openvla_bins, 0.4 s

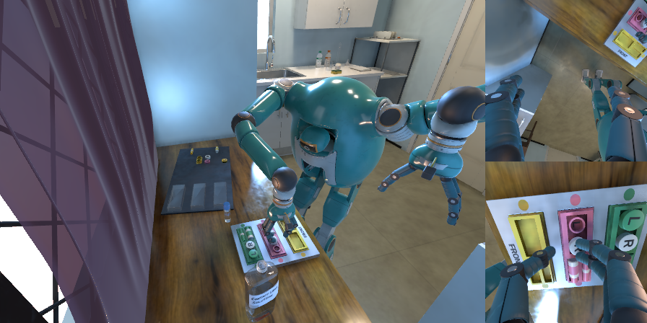R 124 251 798, 1 85 52, -98 12 -18, 30, tips 0 -25 146, 12 22 146, -12 22 145. L 418 94 565, 2 85 53, -68 -37 63, 126, tips 0 75 145, 12 -74 147, -12 -74 147. Base. Camera 689, -2 -85 -53

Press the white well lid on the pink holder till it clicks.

127 121 123 128 128 128 64 128 128 128 128 129 128 128 129 129 128 128 128 128 128 128 255 128 128 128 128 128 128 128 128 128 128 128 128
